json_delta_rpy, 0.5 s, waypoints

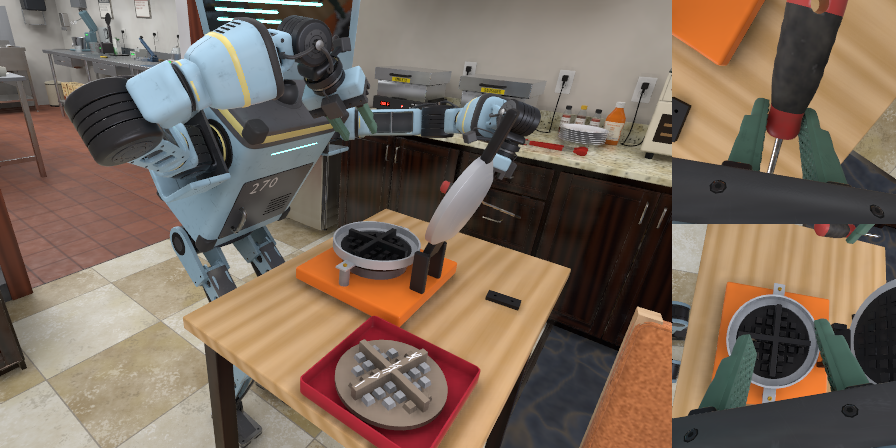R 421 -83 348, 12 65 -75, 90 25 36, 49. L 587 212 163, -20 -21 -96, -36 93 -12, 25. Base. Camera 873 -753 520, -54 73 -42, 79 61 5

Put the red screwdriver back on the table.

{"right": {"position": {"x": 0.2, "y": 0.0, "z": -0.3}}, "left": {"position": {"x": 68.3, "y": 66.7, "z": -84.7}, "rotation": {"roll": 10.1, "pitch": -8.6, "yaw": -19.9}, "grip": 0.01}, "base": {"forward": -0.1, "left": -0.1, "turn_left": 0.0}}
